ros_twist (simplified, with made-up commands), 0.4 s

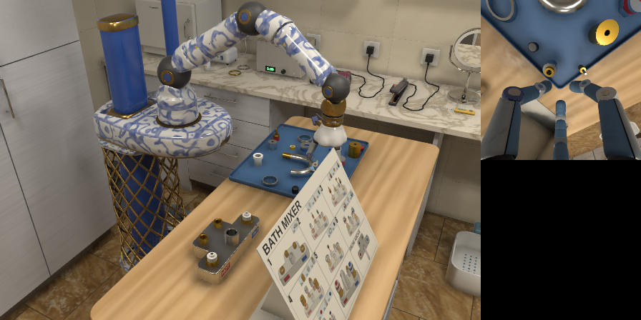R 619 -23 116, -1 0 -100, 93 36 -1, 33, tips 0 -25 147, 21 12 146, -21 12 146. Base. Camera 959 -1096 810, -44 74 -52, 86 50 -2

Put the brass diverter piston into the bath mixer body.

twist: {linear: {x: 0.058, y: 0.108, z: -0.077}, angular: {x: 0.00, y: 0.00, z: 0.00}}
gripper: {position: 0.033}
thumb: {thumb_x: 0.000, thumb_y: 0.000, thumb_z: 0.000}
index: {index_x: 0.000, index_y: 0.000, index_z: 0.000}
middle: {middle_x: 0.000, middle_y: 0.000, middle_z: 0.000}
cmd_vel: {linear: {x: 0.000, y: 0.000}, angular: {z: 0.000}}
